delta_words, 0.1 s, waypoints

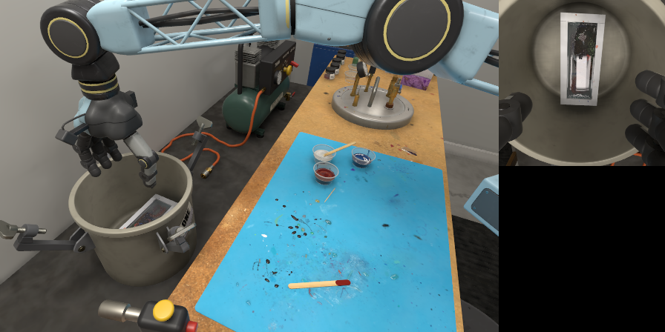R -248 411 469, 0 100 0, -90 0 44, 97, tips 0 -61 176, 30 59 178, 0 59 178, -30 59 178. Camera 1395, 2 64 77, 100 -3 0

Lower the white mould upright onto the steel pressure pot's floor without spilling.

R up 31 near 1 tipaway 0 open 1t500500500i500500500m500500500r500501500
